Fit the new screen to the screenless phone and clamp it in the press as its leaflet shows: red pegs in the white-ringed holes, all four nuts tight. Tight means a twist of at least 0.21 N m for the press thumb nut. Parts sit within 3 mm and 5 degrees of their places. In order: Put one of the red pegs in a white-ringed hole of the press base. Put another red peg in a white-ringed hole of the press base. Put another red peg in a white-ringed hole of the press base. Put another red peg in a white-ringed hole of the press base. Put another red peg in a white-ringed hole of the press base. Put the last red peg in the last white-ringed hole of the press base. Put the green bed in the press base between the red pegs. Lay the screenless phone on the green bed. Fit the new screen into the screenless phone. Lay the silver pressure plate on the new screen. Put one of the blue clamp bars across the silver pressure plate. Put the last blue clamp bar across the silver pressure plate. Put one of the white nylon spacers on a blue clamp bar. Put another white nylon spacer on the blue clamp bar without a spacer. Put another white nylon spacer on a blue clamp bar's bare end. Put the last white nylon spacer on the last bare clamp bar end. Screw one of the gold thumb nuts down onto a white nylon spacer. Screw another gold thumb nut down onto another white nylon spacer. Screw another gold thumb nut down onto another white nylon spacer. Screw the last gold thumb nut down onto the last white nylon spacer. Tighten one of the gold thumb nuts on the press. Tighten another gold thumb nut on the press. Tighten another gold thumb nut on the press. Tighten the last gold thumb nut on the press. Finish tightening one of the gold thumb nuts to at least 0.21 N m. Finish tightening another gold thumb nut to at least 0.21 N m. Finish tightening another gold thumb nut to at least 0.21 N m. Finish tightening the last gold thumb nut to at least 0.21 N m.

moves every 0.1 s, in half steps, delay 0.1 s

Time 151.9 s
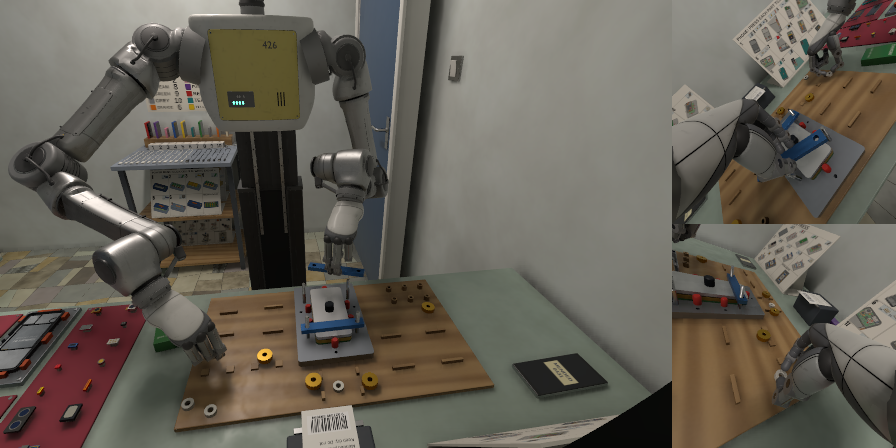C526 R441624364516598512581494441002t517537622i519566624m507547574r489544565e344553422 L500603407499600497517503598015t515468635i526437636m506437636r489454560e526589509

R501496503m500501498 L482500498501464498500t500483495e492502483
L487502499501464498500t500483495e495502482
L488510500498472499500t500483495e503500488
L490524501t500483495e514498497
L493528503500498500500t500483495e511498502
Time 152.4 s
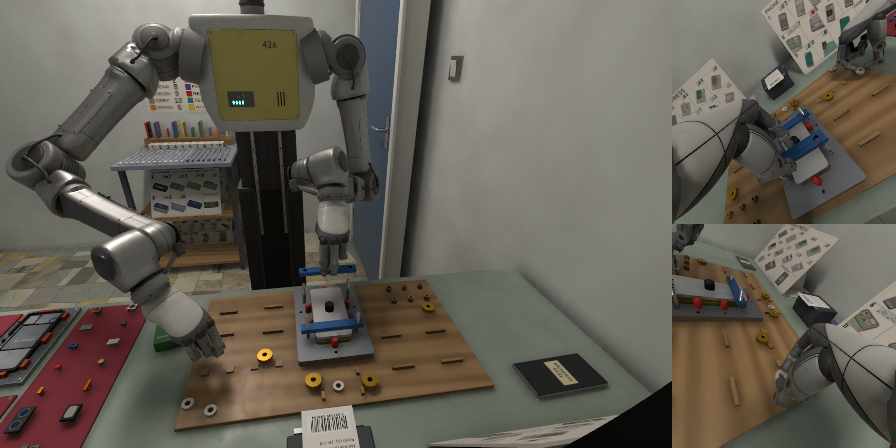C526 R441623363516598512581494441003t517537623i518566624m507548571r489545563e344553422 L496603406500600497485503599015t515468635i526437636m506437636r489454560e522590506

L496518502t500483495m500506497
L499506502t500483495
Lt500483495
Lt500483495
Lt500483495
Lt500483495
